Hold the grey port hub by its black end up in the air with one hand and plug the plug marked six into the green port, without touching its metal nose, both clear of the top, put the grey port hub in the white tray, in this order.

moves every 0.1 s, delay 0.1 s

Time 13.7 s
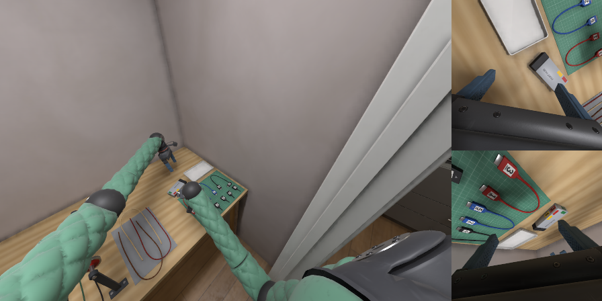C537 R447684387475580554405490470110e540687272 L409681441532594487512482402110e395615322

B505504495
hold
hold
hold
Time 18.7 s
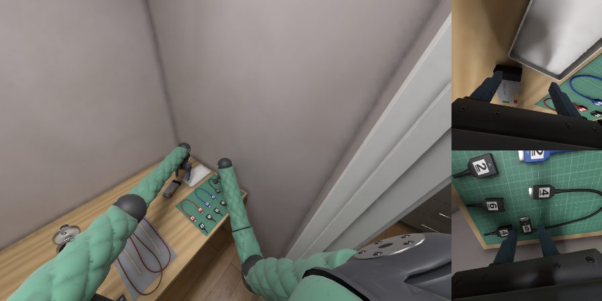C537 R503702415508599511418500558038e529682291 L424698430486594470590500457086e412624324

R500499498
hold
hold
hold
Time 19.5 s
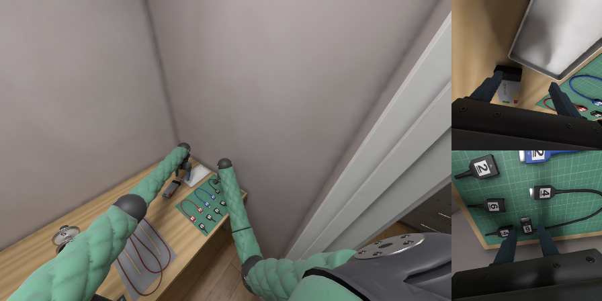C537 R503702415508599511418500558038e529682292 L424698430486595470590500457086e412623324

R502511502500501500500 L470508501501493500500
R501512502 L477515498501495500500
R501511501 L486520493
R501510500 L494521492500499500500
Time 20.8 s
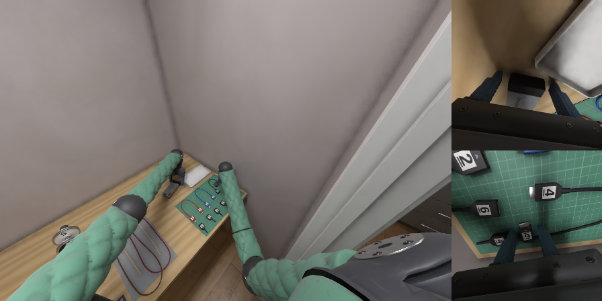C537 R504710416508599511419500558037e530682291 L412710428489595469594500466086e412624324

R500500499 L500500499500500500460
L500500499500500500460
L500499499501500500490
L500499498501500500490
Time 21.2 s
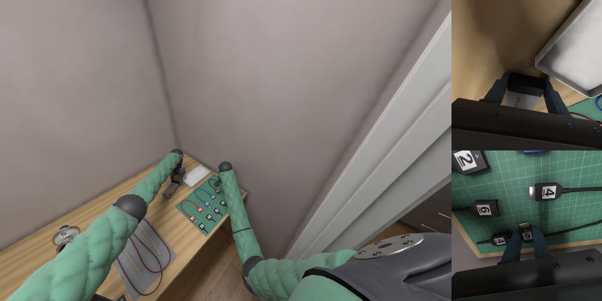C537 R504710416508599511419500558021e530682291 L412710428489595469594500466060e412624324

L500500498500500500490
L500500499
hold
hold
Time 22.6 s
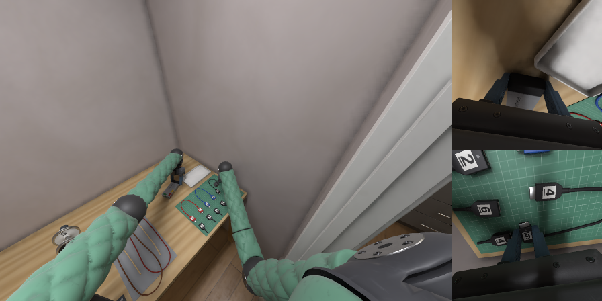C537 R504706416508599511419500558021e529682292 L412706428489595470594500465060e408625322

R494452496505499501500 L500472499499510500500e487495498
R492453496507498502500 L500481500499514500500e490494500
R491456495508497502500 L499488501500517500500e491496499
R491457495509497502500 L499492500500519500500
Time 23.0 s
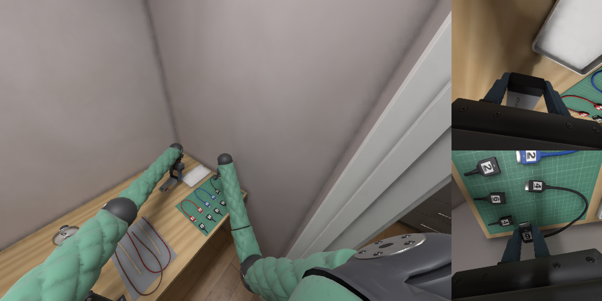C537 R502686415506598520417494556021e527681292 L412696429484595472587500451060e403624321

R491456495510498502500 L500491501500520500500
R491456495510498502500 L500492500499519500500
R490457495509497502500e499499504 L499492501499519500500
R490457495509497502500 L499492501500519500500
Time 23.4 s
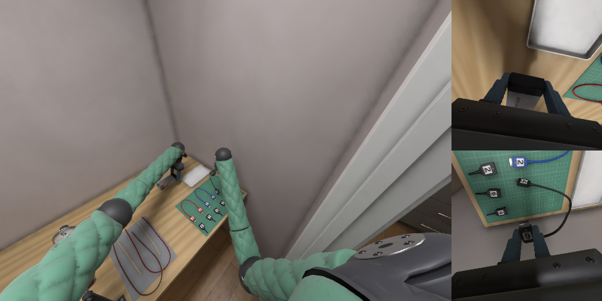C537 R498668414502594533416484552021e526681292 L412693429477595477570500429060e399624320

R491456496509497502500 L499492501500519500500
R489458498509497502500 L500492501500519500500
R488461501508498502500 L499492501500519500500
R486466505506498501500 L500493501500519500500e488496497
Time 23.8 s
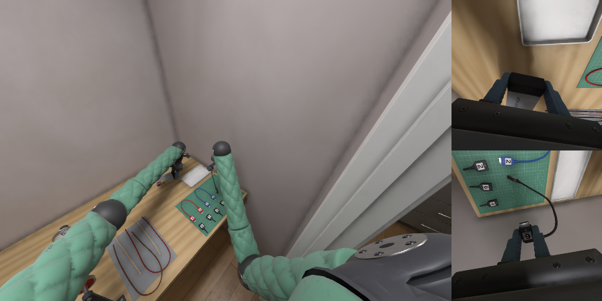C537 R494653413498590543414476546021e525680294 L412691430472595484551500414060e396624318

R485470510505498501500 L500493501500518500500e487495497
R483476516504498500500 L500493502500518500500e489496497
R481480520 L501493501500518500500e489497497
R479484526501499499500 L500494501500518501500
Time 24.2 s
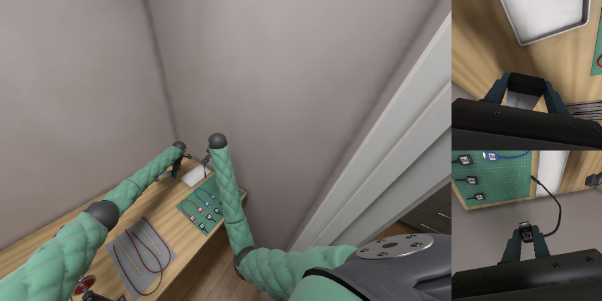C537 R488640417496587550413472542021e521677302 L412688431469595492526500403060e390623317

R478489530499499499500 L500494501500517500500
R476493535498499498500 L501494501500517500500
R474497539497500497500e486475536 L501494501500517500500
R473500541496500497500 L501494501500517501500
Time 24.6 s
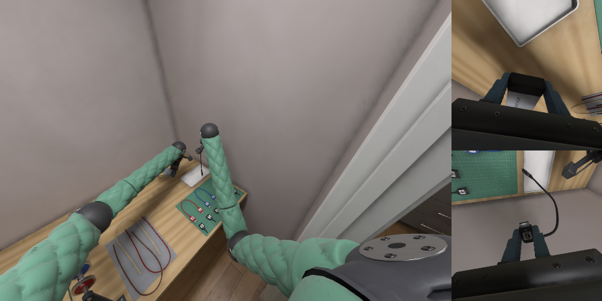C537 R477635432498588548412476541021e513666318 L412686432468595501497500400060e384622314

R474502542496500497500 L501493501500517501500
R476502539496500498500 L502493501500517501500
R477502535496500498500 L502492501501517500500
R479501531497500498500 L503490501501517501500e487492496
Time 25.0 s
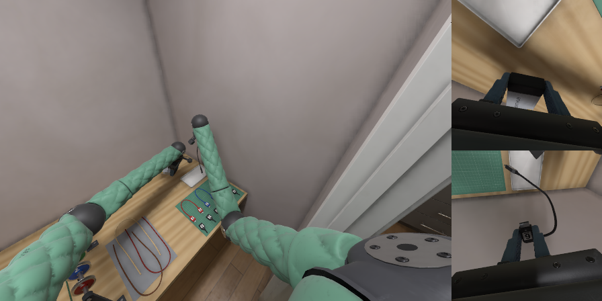C537 R467636449502591542411482543021e507654331 L413683433468594509472500404060e380621312

R482501526498500499500 L502490501501517501500
R485501522498500499500 L503489501501518502500
R486501518 L504489501501518502500
R489501514499500499500 L505487502502518502500
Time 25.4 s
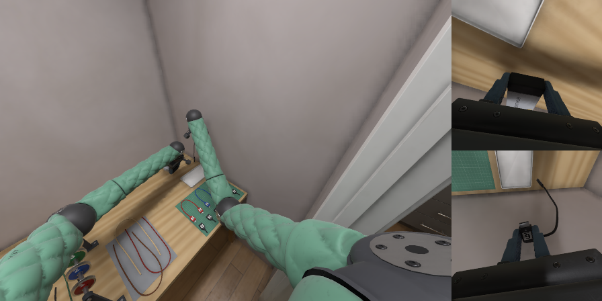C537 R459637460505592538411487544021e503645339 L414680433470594519448501414060e374618310

R492501510 L504487502502518502500
R494500506 L505486502502519503500
R495500503 L506485502503519503500e487489497
R496500502 L506485501503519503500
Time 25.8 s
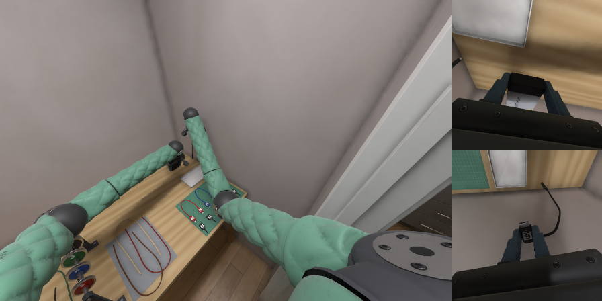C537 R456638464505593537411488544021e501642341 L416674434474592529427500432060e369614308

R496501502 L506486501502519502500
R496501503 L506486501502519502500
R496500503 L506485502503518503500
R496500502 L507485502503519503500
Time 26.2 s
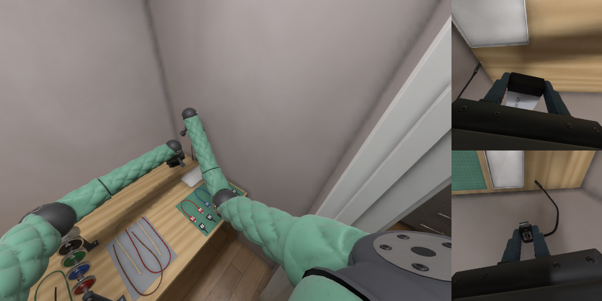C537 R453638466505593537411487544021e500640342 L418669435480590538411500454060e363611307

R496500502 L507485501502519503500e489489497
R497500502 L506485501502519502500e489488497
R496500502 L507485501503519502500e490490497
R496501502 L507485501503519502500e491491497
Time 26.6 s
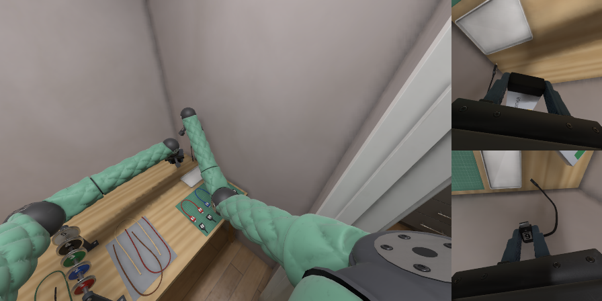C537 R452638467506593537411488544021e499639343 L420663436487588545403498477060e360607306

R496501502 L507486501503519503500e491491497
R496500502 L507485501502519503500
R496500502 L507485501502519503500
R496500503 L507485501503519502500
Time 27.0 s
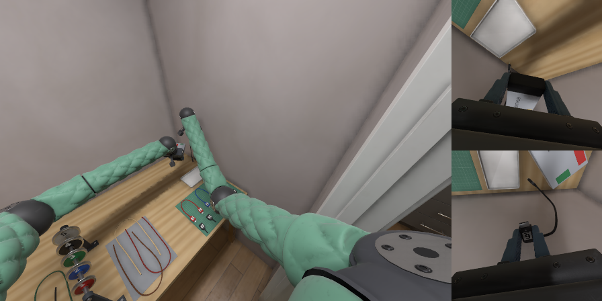C537 R449639468506593537411488544021e498637344 L423657437498586550401494508060e355602304

R497500503 L507487500503519502500
R497500502 L507486499503518502500
R497500501 L507486500502516502500
R498500501 L506489500502513502500
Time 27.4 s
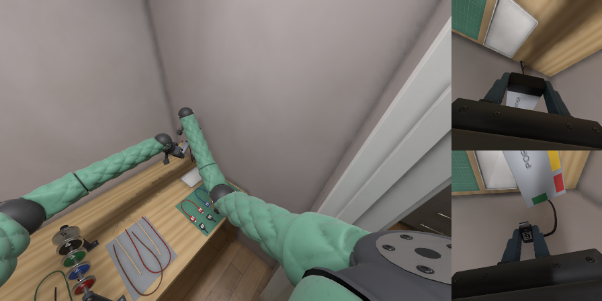C537 R448639470506593537411487544021e497636345 L425651437510585553406490533060e352599303

R499500501 L505492500501510502500e498492501
L503496499501505501500
L502497499501502500500
R501499499 L501499499
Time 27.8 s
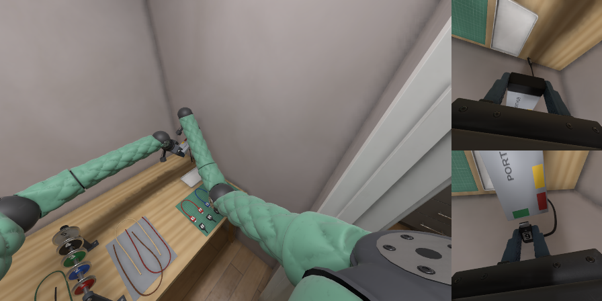C537 R447640470505593537411487544021e497635345 L427649437514584552411487544060e351597303

hold
hold
hold
R502500500 L502499499
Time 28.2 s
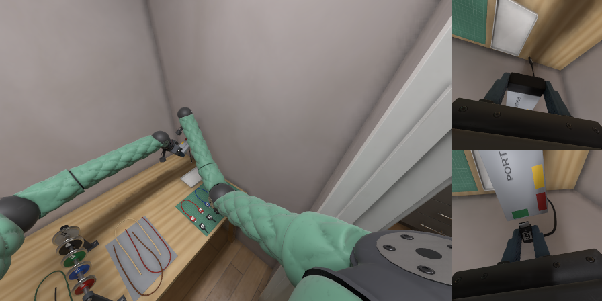C537 R447639470505593537411487544021e497635345 L427649437515584552411488545060e351597303

R504500500 L503500500
L503500500
hold
hold
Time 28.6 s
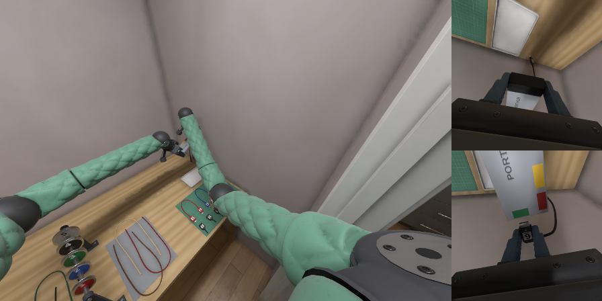C537 R447640470505593537411487544021e497635345 L427649438515584552411488545060e351597303

hold
hold
R501500499
R499500496500499501500
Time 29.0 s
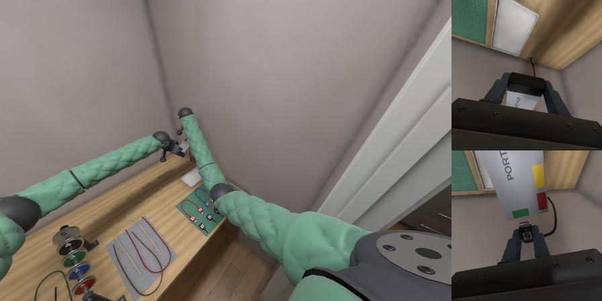C537 R447640470505593537411487544021e497635345 L427649438515584552411488545060e351597303

R497501494501499501500
R497501493
R499501494
R500500496
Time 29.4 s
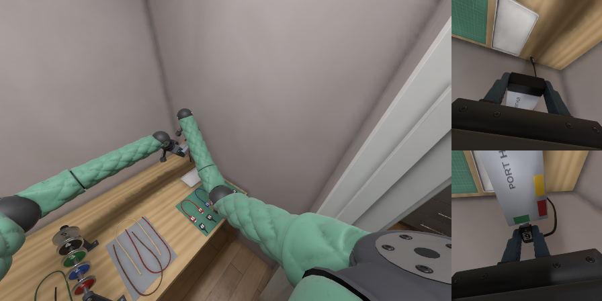C537 R446640468504592538411486543021e497637343 L427649438515584552411488545060e351597303

R500500497
R500500497
R500500497
R500500496
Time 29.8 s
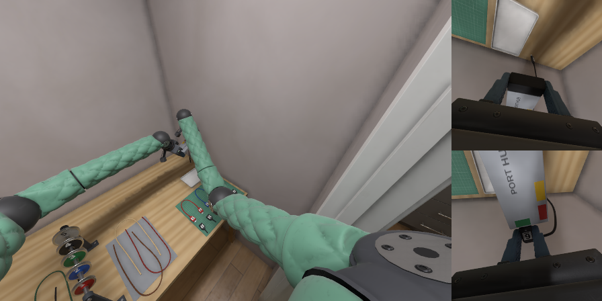C537 R445640467504592538411486543021e497638343 L427649438515584552411488545060e351597303

R500500496
hold
hold
L502499500
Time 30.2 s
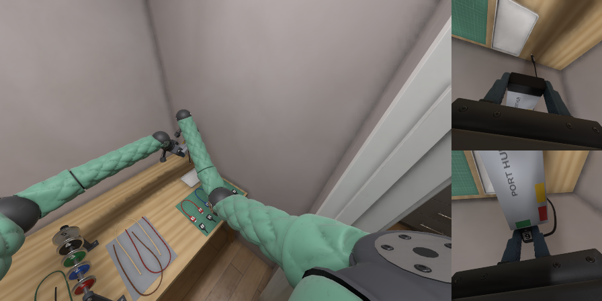C537 R445640467505592539411486543021e496638342 L427649437515584552411488545060e351597303

hold
hold
hold
hold
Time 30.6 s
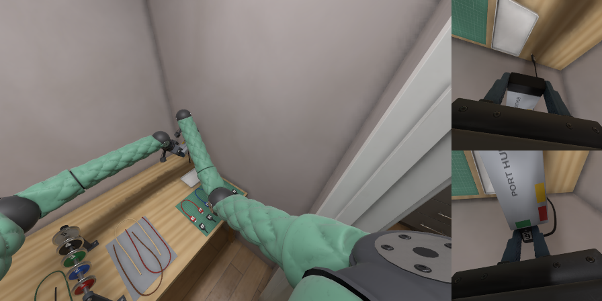C537 R445641466505592539411486543021e496638342 L427649437515584552411488545060e351597303

hold
hold
hold
R499501496
R498501493
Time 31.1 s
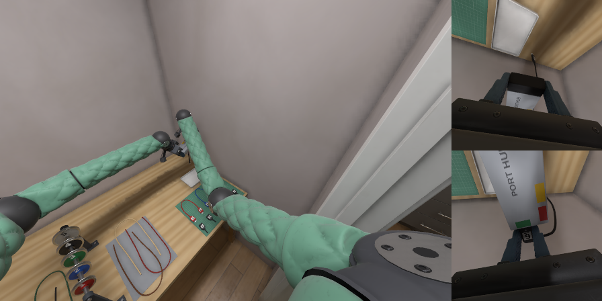C537 R445641466505592539411486543021e496638342 L427649437515584552411488545060e351597303

R497502491
R496502490
R496502491
R496501491
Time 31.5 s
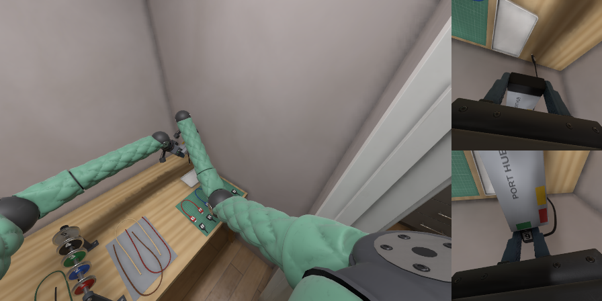C537 R444641465505592540411486543021e496639341 L427649437515584552412488545060e351597303

hold
hold
R500499498
R501499501
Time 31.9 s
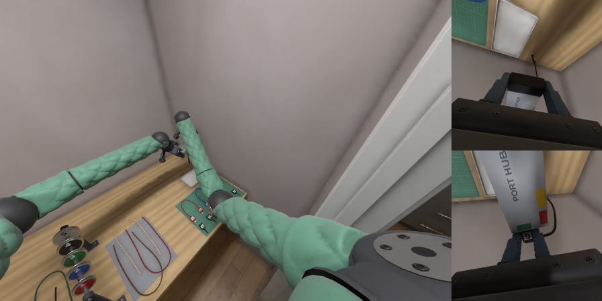C537 R444641464505592540411486544021e496640340 L426650436515584552412488545060e351597302

R503498504
R504498504
hold
hold
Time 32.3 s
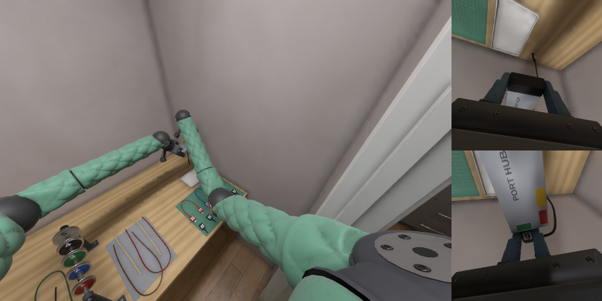C537 R444641466504592538411486543021e496638342 L427649438514584552411488544060e352597303

hold
hold
R502500501
R502500500500500500521
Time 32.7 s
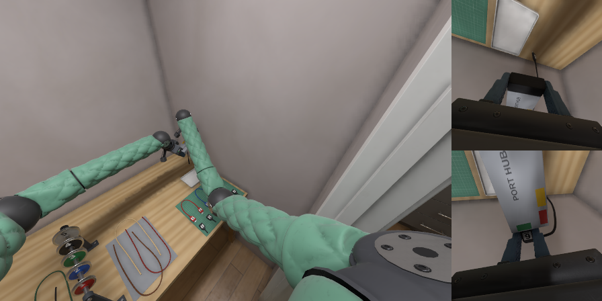C537 R444641466504592538411486543021e496638342 L427649438514584552411488544060e352597303

R502500499
R501500498
hold
hold
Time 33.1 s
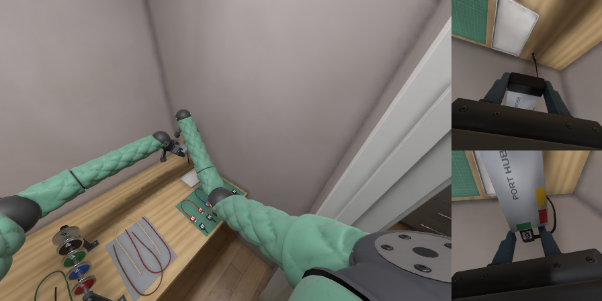C537 R444641466504592538411487543042e496638342 L427649438515584552411488545060e351597303

hold
hold
hold
R502485496 L502501499
R502469493 L502507499
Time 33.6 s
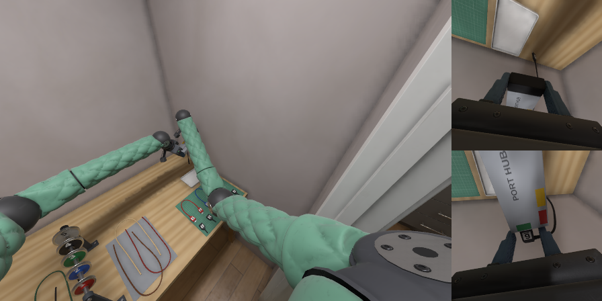C537 R444639465504592538411487543042e496638342 L427649438515584552411488545060e351597303

R502460494e498488510 L503522498
R503464497 L504538498499501500500
R503473500 L506549497496504500500
R502486500 L507548497494506501500e516514508
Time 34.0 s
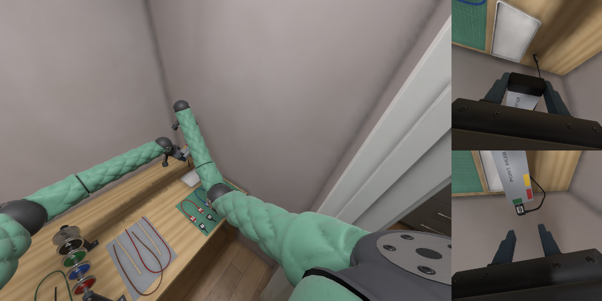C537 R445625464504592538411486543042e495634345 L428663437516585549412489547060e355603303

R502494500 L509550495492508501500
L510549494491509501500
L511550493489510501500
L510548494490510501500
